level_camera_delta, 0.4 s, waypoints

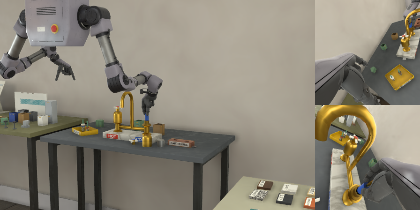R -68 392 2389, -1 100 3, -37 -3 93, 14, tips 15 31 124, 21 59 125, 5 59 124, -12 43 56, -28 40 51. L -606 203 2626, 0 100 0, -85 0 -52, 71, tips 15 12 123, 26 -105 125, 5 -44 74, -11 -40 66, -27 -38 59. Base. Camera 561, 0 14 99, 100 0 0

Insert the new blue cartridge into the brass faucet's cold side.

R501502497500500500486t502521493i499492497m500490496r500500500l500500500 L500500500500500500501t500501500i500500500m500500500r500500500l500500500 B500500500
